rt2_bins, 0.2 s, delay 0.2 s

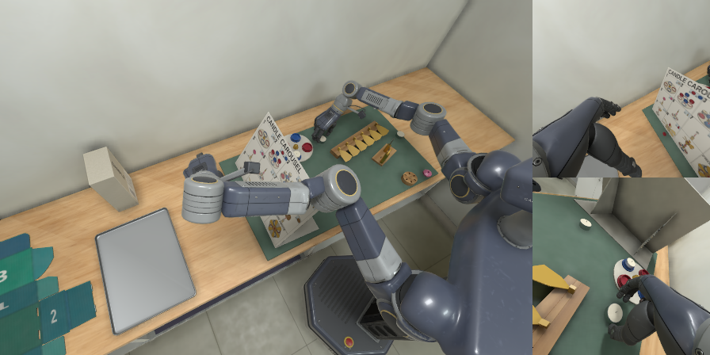R 603 -305 44, 0 1 -100, 24 97 1, 48, tips 15 15 124, 24 79 125, 6 79 125, -10 40 66, -21 39 60. L 602 290 388, 2 -23 -97, -93 35 -10, 96, tips 15 12 123, 21 -106 124, 4 -106 125, -13 -107 122, -28 -104 102. Base. Camera 297 474 981, 32 -40 -86, -74 -67 4

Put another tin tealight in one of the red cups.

0 128 128 127 128 128 128 125 128 128 128 128 128 128 128 128 128 128 128 128 128 128 128 128 128 128 128 128 128 0 128 128 128 128 128 128 128 128 128 128 128 128 128 128 128 128 128 128
